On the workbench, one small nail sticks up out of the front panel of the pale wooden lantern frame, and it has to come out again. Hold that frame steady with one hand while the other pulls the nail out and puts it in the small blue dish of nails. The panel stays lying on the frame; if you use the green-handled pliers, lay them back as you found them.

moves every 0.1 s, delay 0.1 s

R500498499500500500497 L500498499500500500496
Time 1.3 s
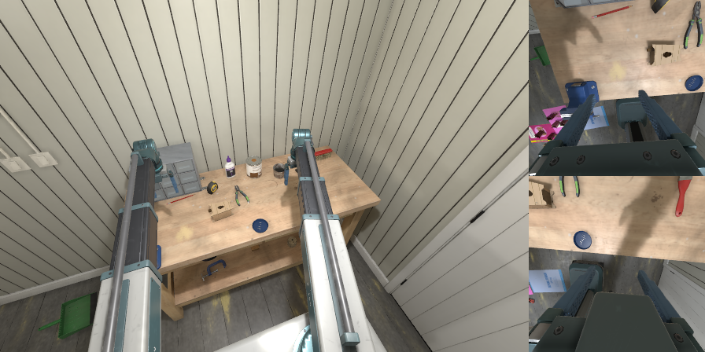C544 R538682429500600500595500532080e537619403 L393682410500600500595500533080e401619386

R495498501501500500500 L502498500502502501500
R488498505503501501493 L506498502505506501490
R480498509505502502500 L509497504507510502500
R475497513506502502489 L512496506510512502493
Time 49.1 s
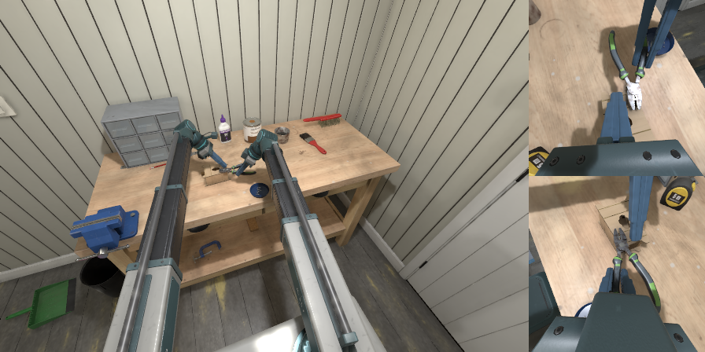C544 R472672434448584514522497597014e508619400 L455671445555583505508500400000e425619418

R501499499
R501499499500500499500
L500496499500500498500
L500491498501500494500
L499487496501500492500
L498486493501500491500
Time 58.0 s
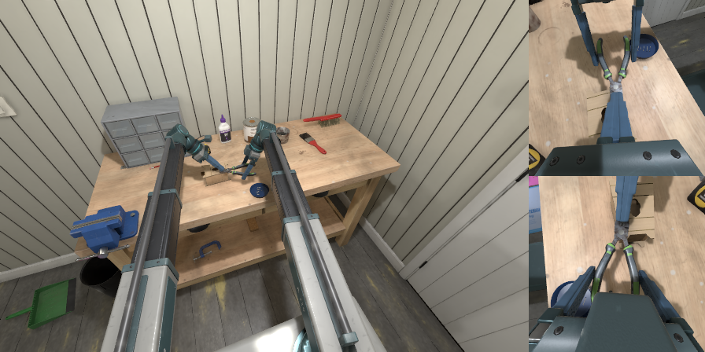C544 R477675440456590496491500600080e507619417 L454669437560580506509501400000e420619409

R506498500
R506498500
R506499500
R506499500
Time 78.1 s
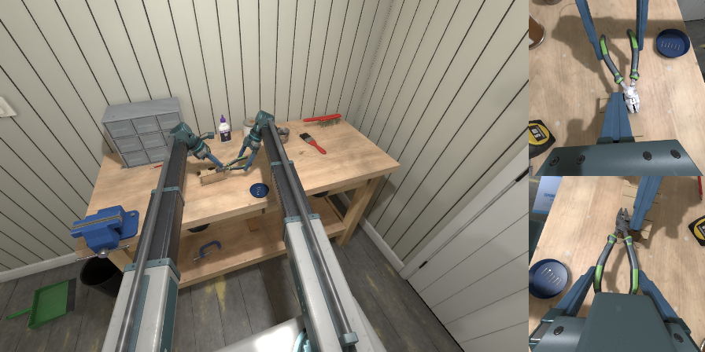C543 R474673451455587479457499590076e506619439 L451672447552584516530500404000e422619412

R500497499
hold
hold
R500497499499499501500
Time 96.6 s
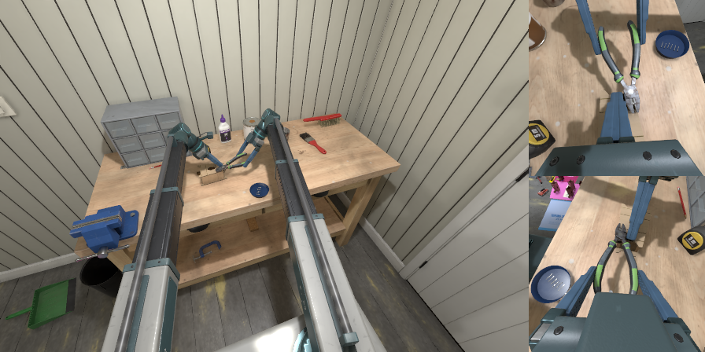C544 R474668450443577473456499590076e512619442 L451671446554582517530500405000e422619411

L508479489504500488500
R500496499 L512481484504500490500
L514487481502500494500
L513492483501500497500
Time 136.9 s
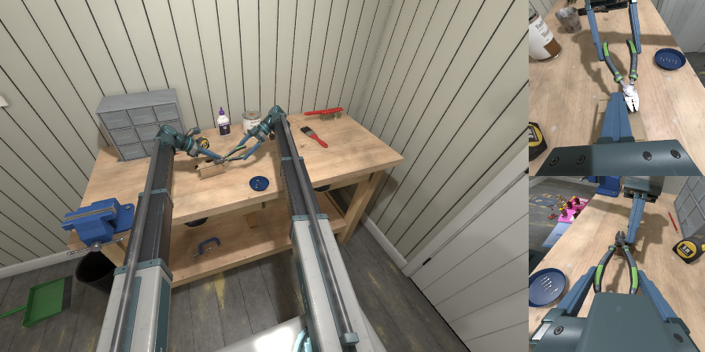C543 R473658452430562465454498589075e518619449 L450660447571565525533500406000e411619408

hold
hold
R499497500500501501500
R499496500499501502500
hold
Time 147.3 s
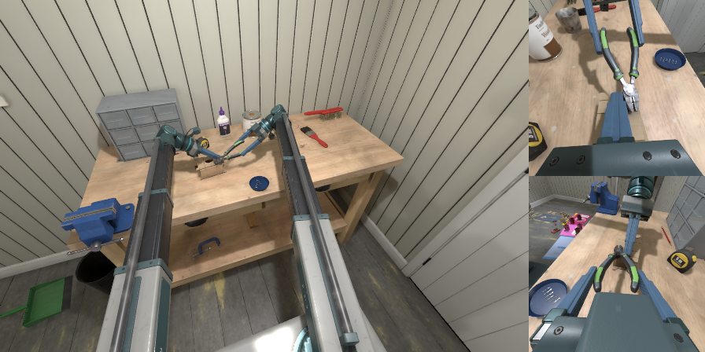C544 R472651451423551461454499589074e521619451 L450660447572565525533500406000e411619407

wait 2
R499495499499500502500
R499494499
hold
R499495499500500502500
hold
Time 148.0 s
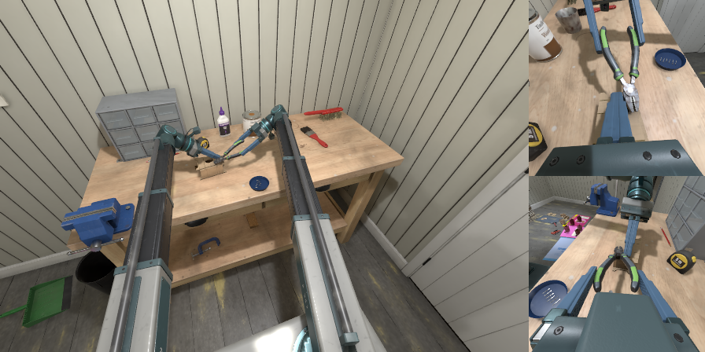C544 R472651451423550461454499589074e521619450 L450660447572565525533500406000e411619407

hold
R499495500500500502500
R498494499500500502490
hold
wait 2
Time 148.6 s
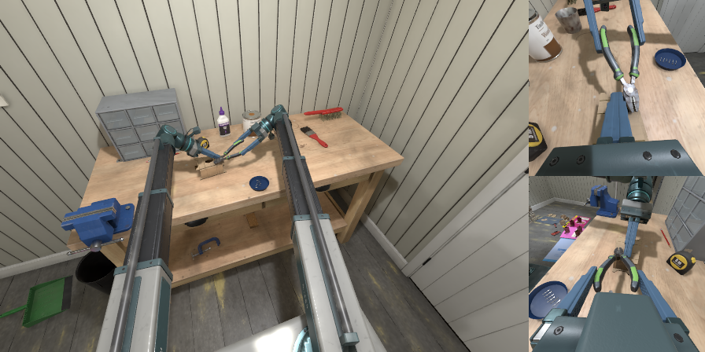C544 R472650451423550461454499589074e521619450 L450660447572565525533500406000e411619407

hold
hold
R498495499500500502500
R498494499
hold
R498495499500500502500
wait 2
R499496500
R499497500501500501500
R500499500501500500500
R501501500501500499500
R501503501502500498500
R502506501503500497500
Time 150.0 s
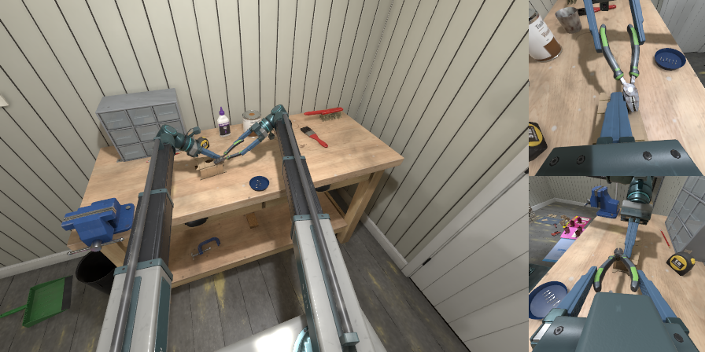C543 R472650451422549461454499589073e521619451 L450660447571565525533500406000e411619408

R502507501503500496500
R502507501502500496500
R502506501
R501504500501500497500
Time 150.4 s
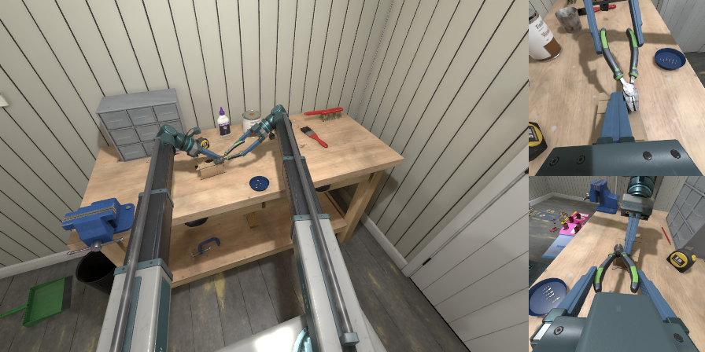C543 R472652452424553462455498589074e521619450 L450660447571565525533500406000e411619408

hold
hold
hold
R501502500501499499500
R501503500501499498500
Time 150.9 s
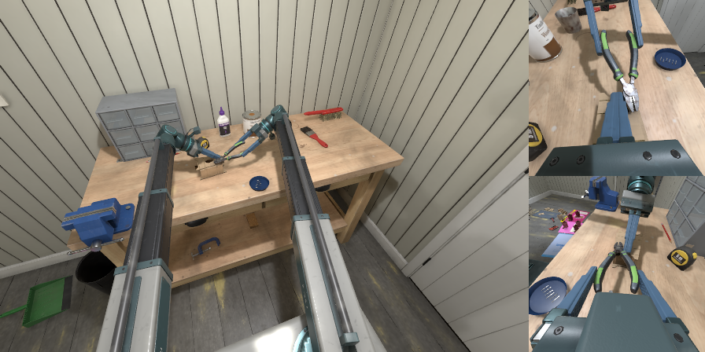C543 R473653452424554463455499589073e521619450 L450660447571565525533500406000e411619408

R501504500501499497500
R502505500502499497500
R502506500502499496500
R502507500502499496500
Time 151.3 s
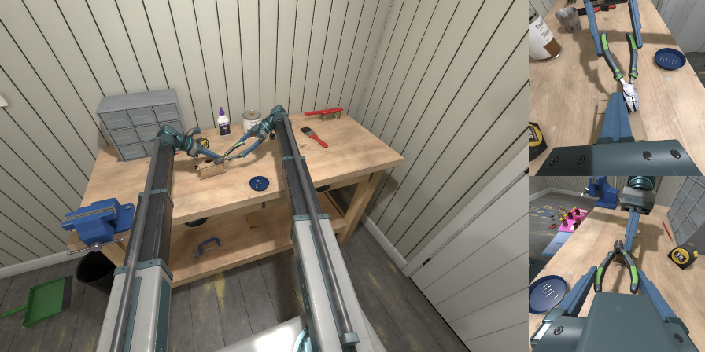C543 R473654452425555463455498589073e520619450 L450660447571565525533500406000e411619408

R501506500502499496500
R501505500502499497500
R501504500502499497500
hold
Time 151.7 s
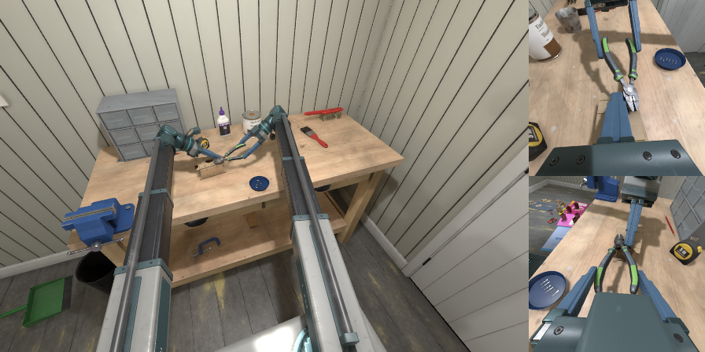C543 R473656452428559465455498589073e520619449 L450660447571565525533500406000e411619408

hold
R500500499
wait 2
R500500500
R500502500501499498500
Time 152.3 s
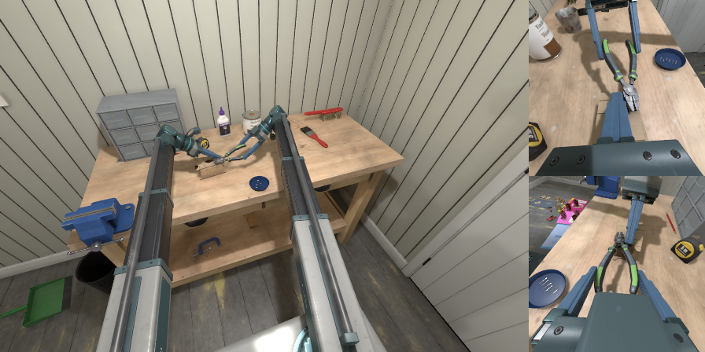C543 R474657452429561465455498589073e519619449 L450660447571565525533500406000e411619408

R501503500501499497500
R501504500502499497500
R501505499502499497500
R501506499503500496500
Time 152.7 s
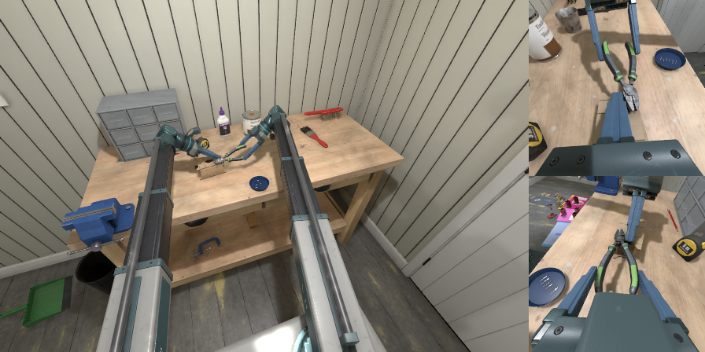C543 R474658452431563466455499589073e519619449 L450660447571565525533500406000e411619408

R501506500503499496500
R500505500503499497500
R500504500502499497500
R500503499502499498500
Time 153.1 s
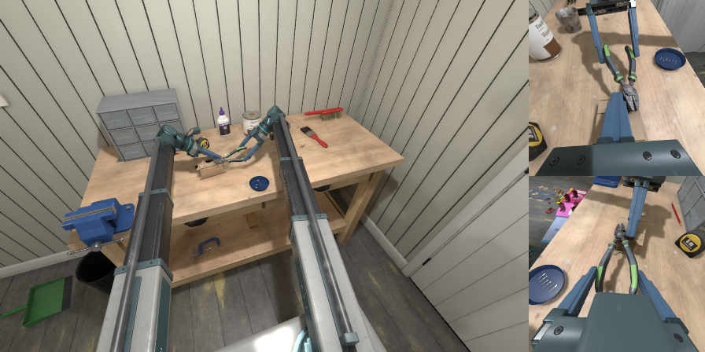C543 R474661453433567467455499589073e517619448 L450660447571565525533500406000e411619408

hold
hold
hold
L500499500500500501500
L499495501501500498500
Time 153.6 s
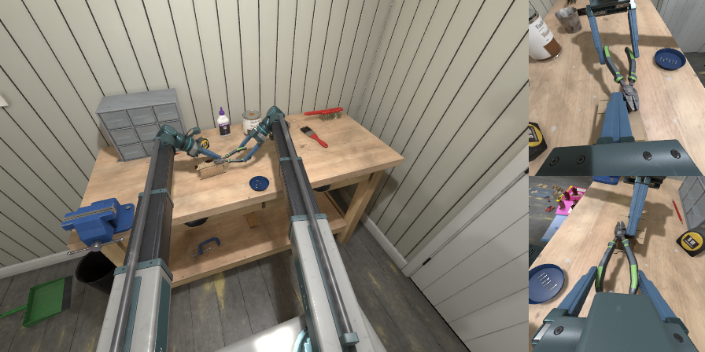C543 R474661453434568467455500589073e517619448 L450660447572565525533500406000e411619408

L499490501502500495500
L500485499502500494500
L500482497503500493500
L499482495503500492500
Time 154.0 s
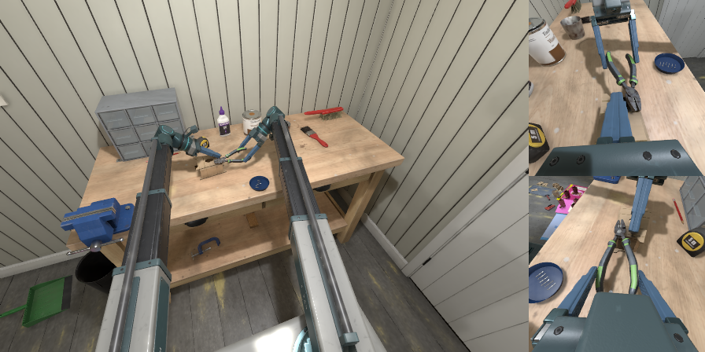C544 R474662452434568467454499589072e517619447 L450657447575560526533500406000e409619406

L499487491
L500492486501500497500
L502496484
L503499485500500501500
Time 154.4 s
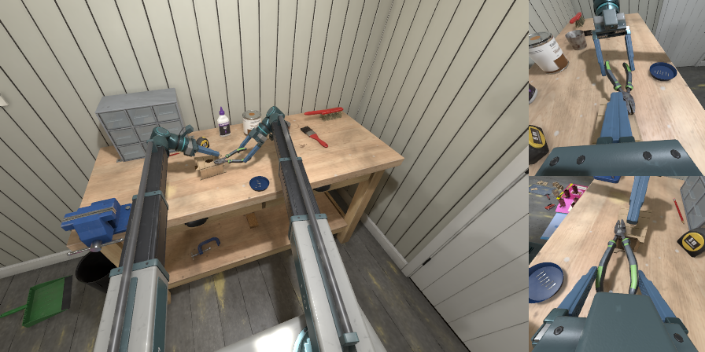C544 R474662452435568467454499589072e517619447 L450653444580554528533500406000e407619402

L503502490499500502500
L502503494499500503500
L500502497
hold
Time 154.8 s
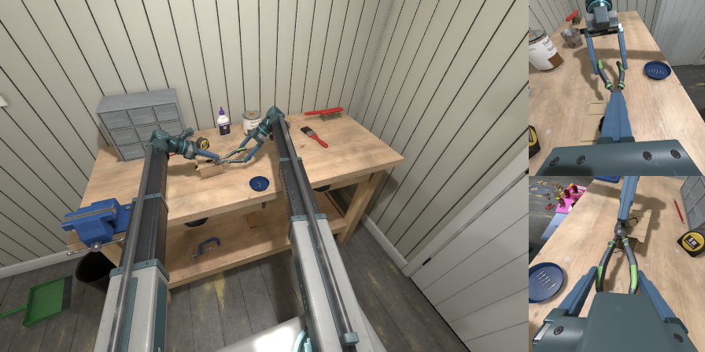C544 R474662452435568467454499589072e517619447 L451654439579556527533500406000e408619398

hold
L500499498500500501500
L501501497499500502500
L501502497499500502500
L501502498499500502500
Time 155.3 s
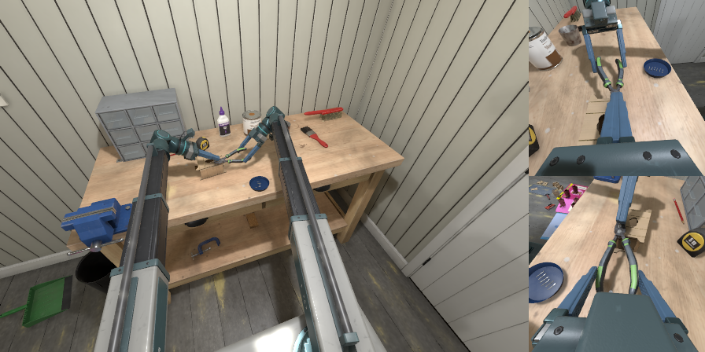C544 R474662452435568467454499589072e517619447 L451655439577557527533500406000e409619398

L500503498499500503500
L500504499
hold
hold
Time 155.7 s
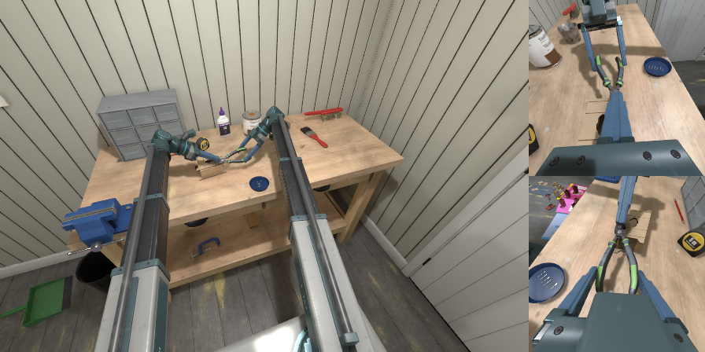C544 R474662452435568467454499589072e516619448 L451656439576559527533500406000e409619398

hold
R500499500501500500510
hold
hold
hold
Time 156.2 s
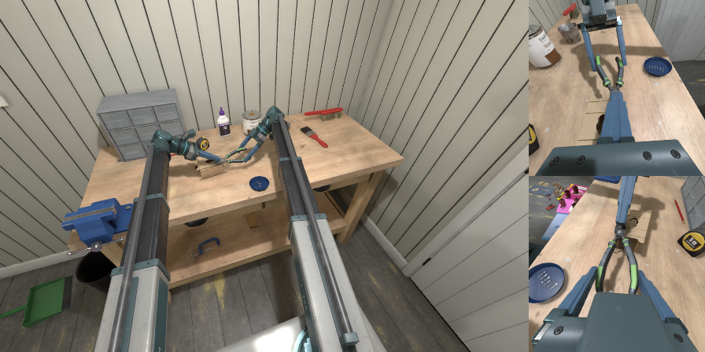C544 R474662452435568467454499589073e516619448 L451656439576559527533501406000e409619398

hold
hold
hold
hold
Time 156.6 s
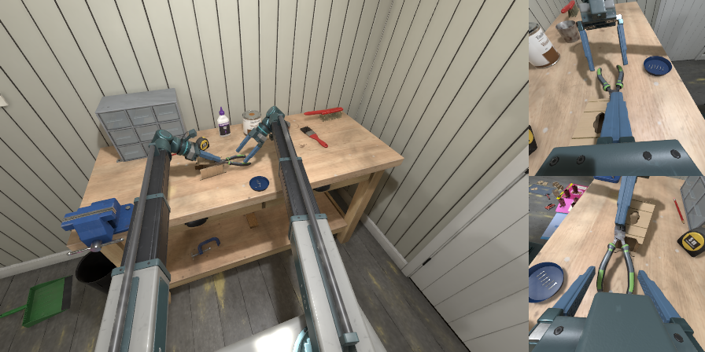C544 R474662452435568467454499589080e516619447 L452656439576559526533500406000e410619398

hold
hold
L499501499500500501500
L499502499500500502500
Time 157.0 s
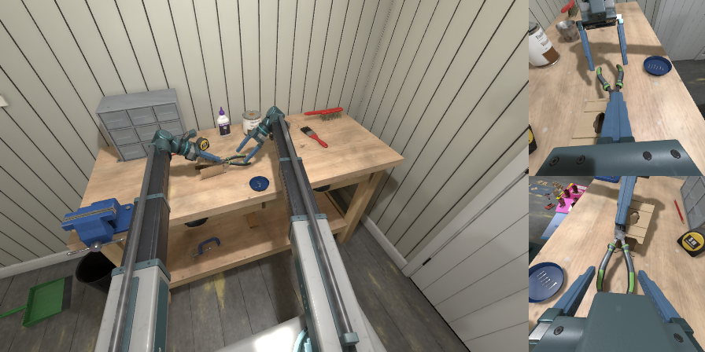C544 R474662452435568467454499589080e516619447 L451656439576560526533500406000e410619398

R499499499 L499502499
R499501499501501498500 L499502499499500502500
R499503499501501497500 L499502499
R499503499501500497500
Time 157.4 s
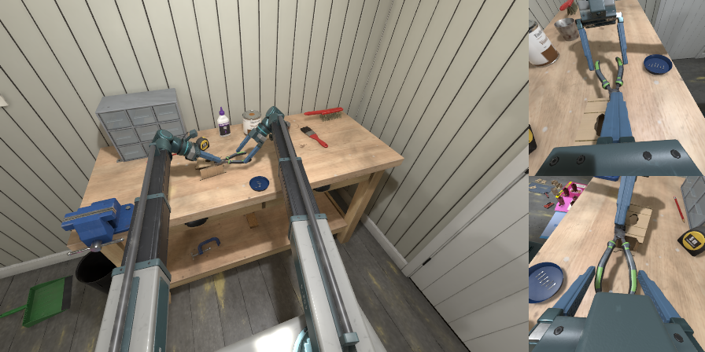C544 R474663452436570468455499589080e516619447 L451657439575561526533500406000e411619398

R499502499501500498500
hold
hold
hold
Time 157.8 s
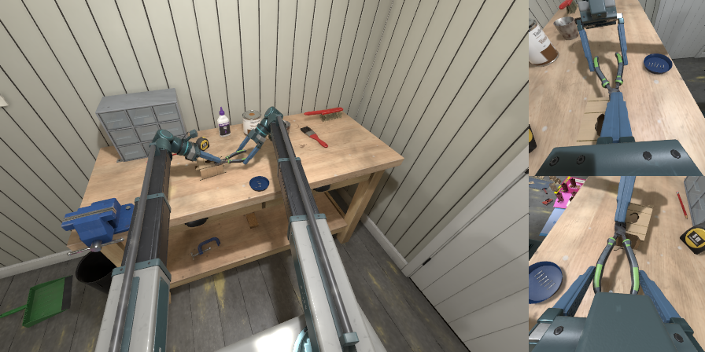C544 R474664452437571469455499589080e515619446 L451657439575561526533500406000e411619399

hold
hold
R500499500
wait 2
R500499499500500500500
hold
R499498499500500500460
R499498500500500500460
R500498500500500500460
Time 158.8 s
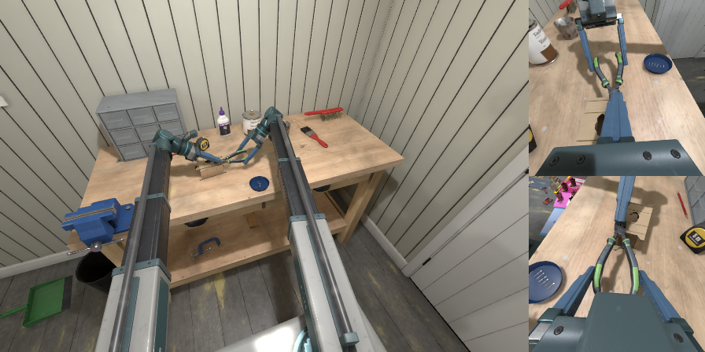C544 R474664452437572469455499589080e515619446 L451657439575561526533500406000e411619399

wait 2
R500499499500500500490
R500499499500500500490
R500499499500500500490
hold
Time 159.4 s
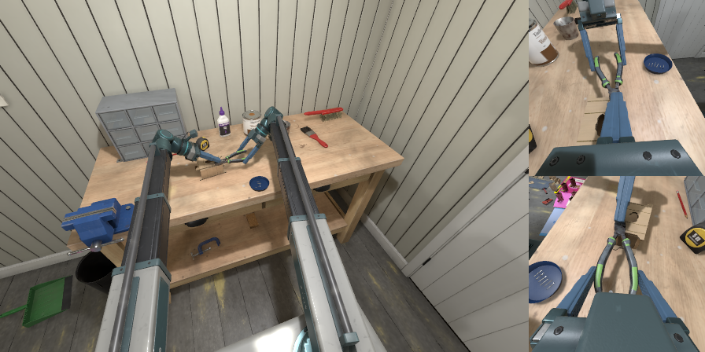C544 R474664452437572469455499589074e515619446 L451657439575561526533500406000e411619399

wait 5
L499496499501500499500
L499493500501500497500
L499492504501500497500
L499494508501500498500
L498495511
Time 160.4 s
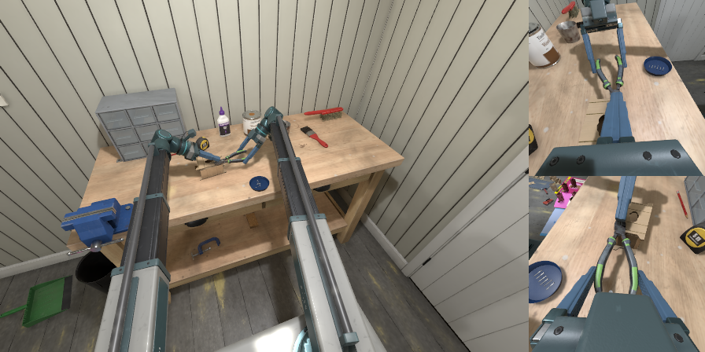C544 R474664452437572469455499589074e515619446 L451656439577559526533500406000e409619399

L498497512
L498502510499500502500
L499506507499500504500
L500506503499500505500
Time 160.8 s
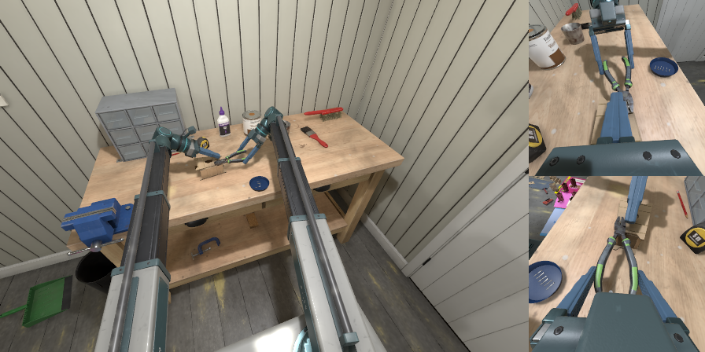C544 R474664452437572469455499589074e515619446 L450656444576559526533500406000e409619404

L500505500499500504500
L500502499
hold
L500498499500500500500
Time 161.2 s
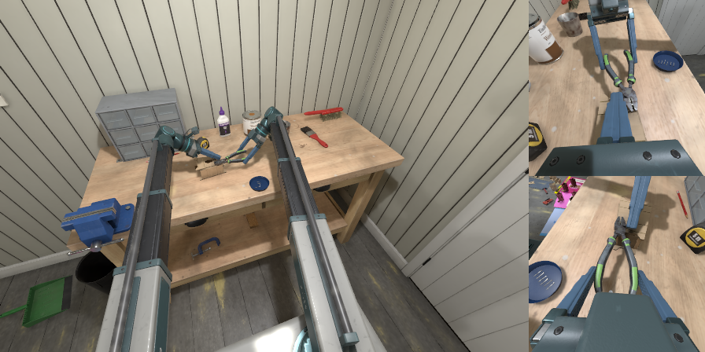C544 R474664452437572469455499589074e515619446 L450659446573563525533500406000e410619405

hold
L500499499
L500502499499500502500
L500504499499500504500
L500502499499500503500
hold
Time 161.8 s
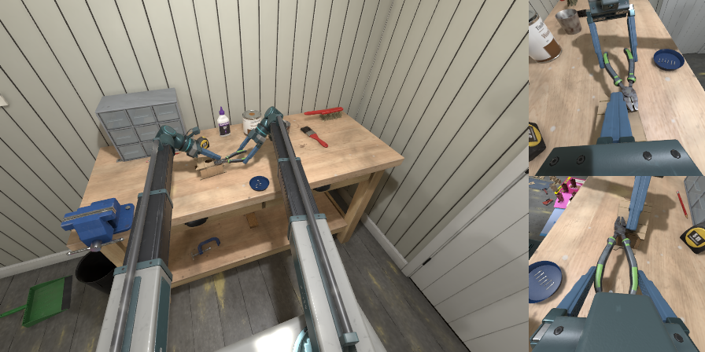C544 R474664452437572469455499589074e515619446 L450660446572565525533500406000e411619406

hold
hold
L500503499499500503500
hold
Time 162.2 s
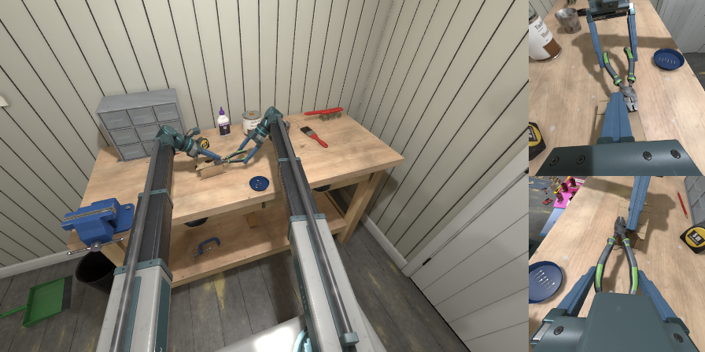C544 R474664452437572469455499589074e515619447 L450660446572565525533500406000e411619406

hold
L499503500
hold
hold
hold
L499504500499500503500
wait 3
R499497500
R499496500499500502500
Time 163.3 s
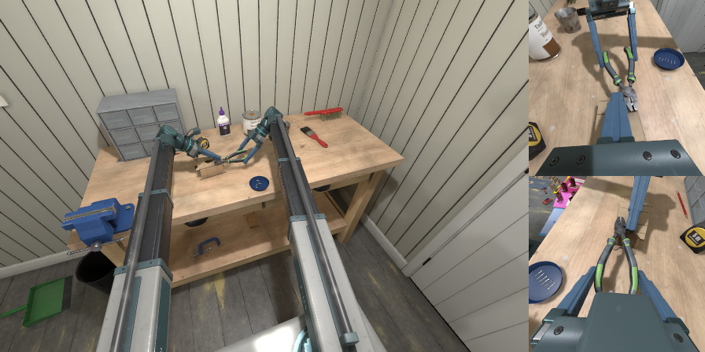C543 R474664452437572469455499589074e515619447 L450660446571565525533500406000e411619407

hold
hold
R500498500
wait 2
R499497500
R499496500499500502500
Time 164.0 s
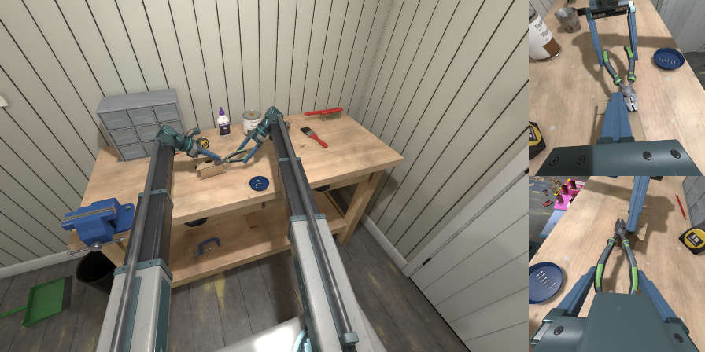C543 R474663452436571469455499589074e515619447 L450660446571565525533500406000e411619407

R499496500
hold
hold
R500496500499500502500
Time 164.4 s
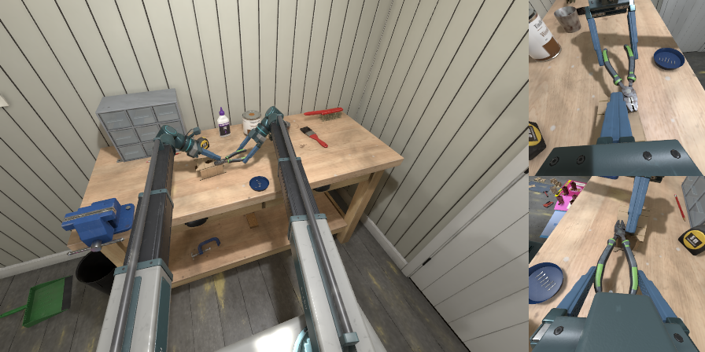C543 R474663452436570468455499589074e515619447 L450660446571566525533500406000e411619407

R499495500
R499496500499500502500
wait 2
R500496499499500502500
R499495499
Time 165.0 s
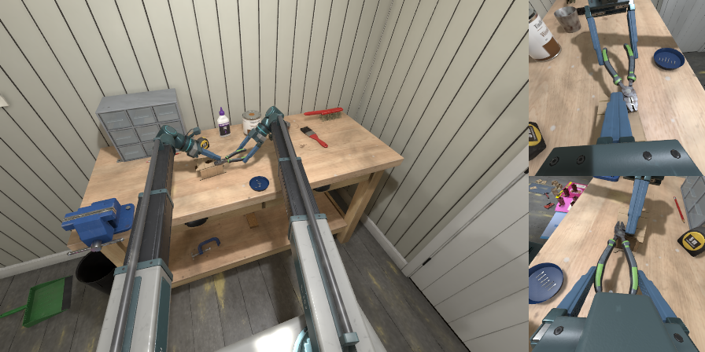C543 R474662452435569468455499589074e516619448 L450660446571566525533500406000e411619407

hold
R499496499499500502500
hold
hold
R499496499
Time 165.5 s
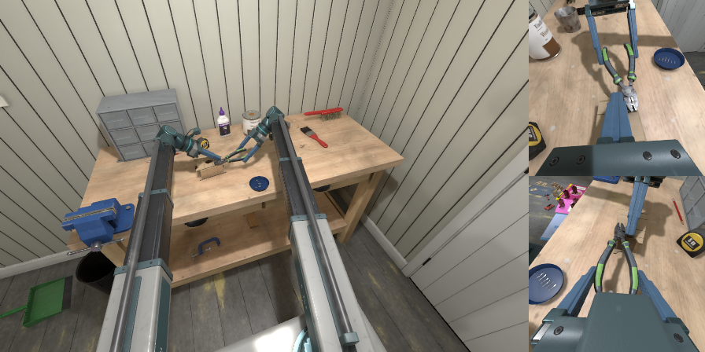C544 R474662452434568468455499589074e516619448 L450660446571566525533500406000e411619407

R499495499498500502500
hold
R499496499499500502500
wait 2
R499495499499500502500
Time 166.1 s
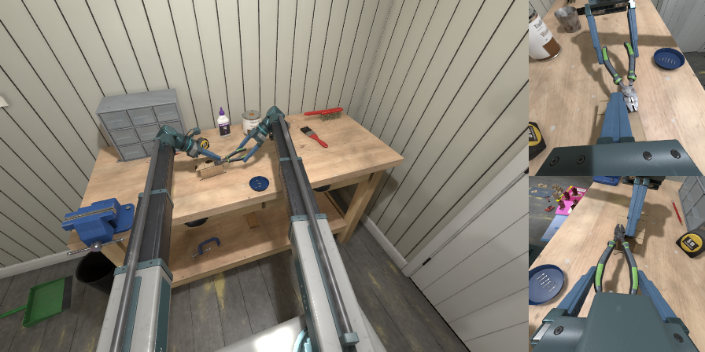C544 R474661452434567467455499589074e516619448 L450660446571566525533500406000e411619407

hold
R499495499499500502500
hold
hold
hold
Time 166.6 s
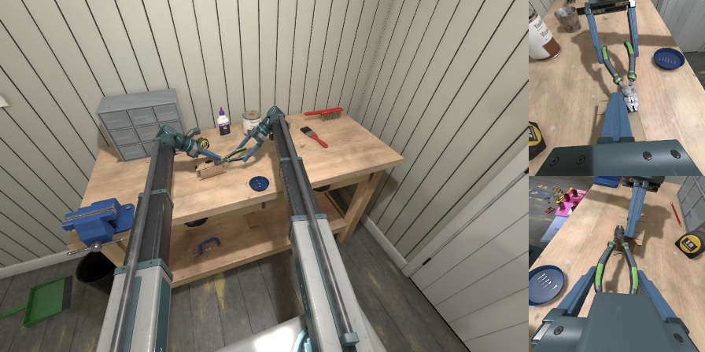C544 R474661452433566467455499589074e517619448 L450660446571566525533500406000e411619407

R499495499498500502500
hold
R499495499
R499495499499500502500
hold
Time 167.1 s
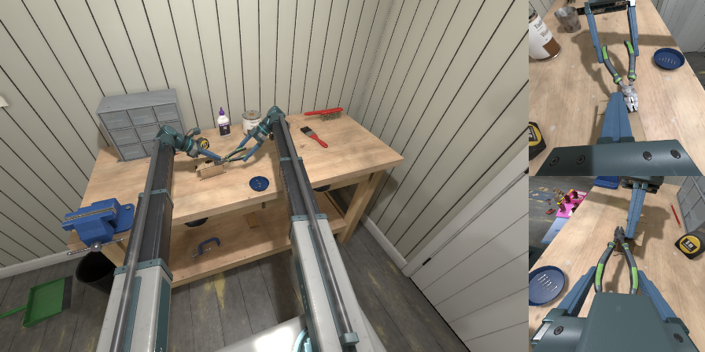C544 R474660452432566467455499589074e517619448 L450660446571566525533500406000e411619407

hold
R499496500499500502500
R499495499
R499495499
hold
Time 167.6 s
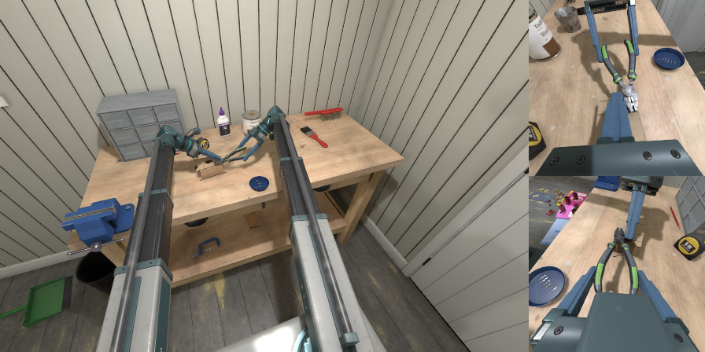C544 R473660452432565466455499589074e517619448 L450660446571566525533500406000e411619407

hold
R499495499498500502500
R498494499
hold
R499495499499500502500
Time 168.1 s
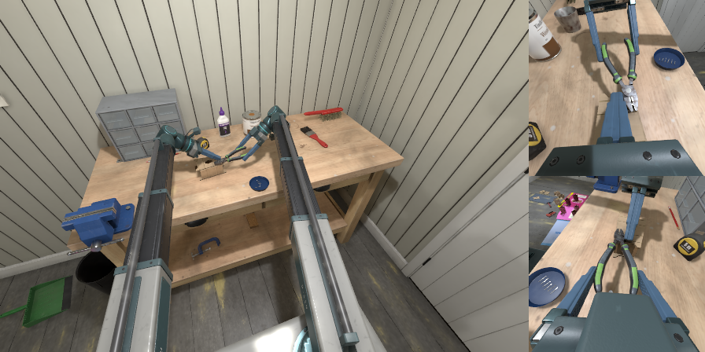C544 R473659452431564466455499589074e518619448 L450660446571566525533500406000e411619407

hold
hold
R499495499499500502500
R498494499498500502500
hold
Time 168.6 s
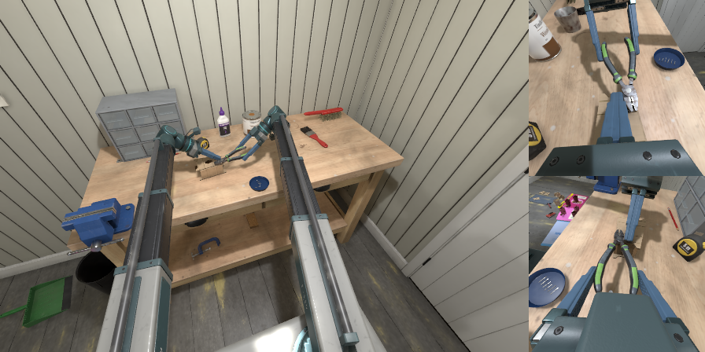C544 R473659452430563466455499589074e518619448 L450660446571566525533500406000e411619407

hold
hold
R499495499499500502500
hold
R499495499499500502500
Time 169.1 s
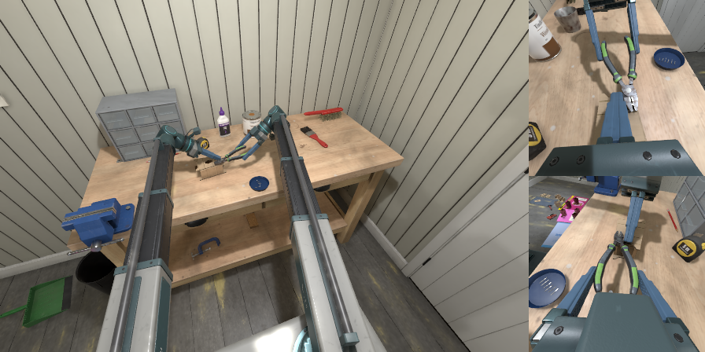C544 R473658452430562465455499589074e518619449 L450660446571566525533500406000e411619407

hold
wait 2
R499496500498500502500
R499495499
R499495499
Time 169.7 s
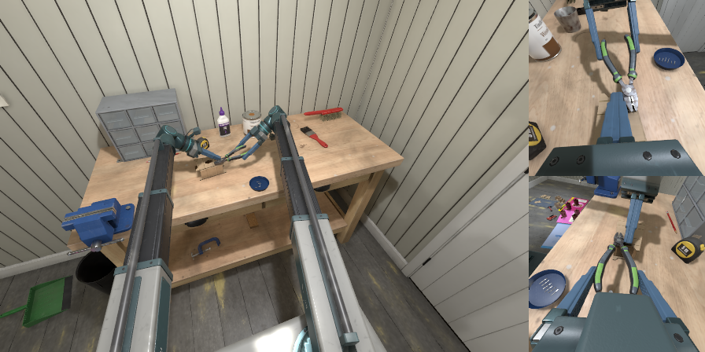C544 R473657452429561465455499589074e519619449 L450660446571566525533500406000e411619407

hold
hold
hold
R499496500499500502500
